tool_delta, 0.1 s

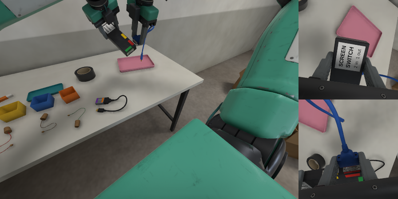R -48 141 491, -24 94 25, 68 34 -65, 39. L -169 127 531, -4 81 58, 73 -37 57, 55. Camera 421, 0 73 68, 100 0 0

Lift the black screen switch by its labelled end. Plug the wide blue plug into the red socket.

R493501501500500500490 L500500499500500500490
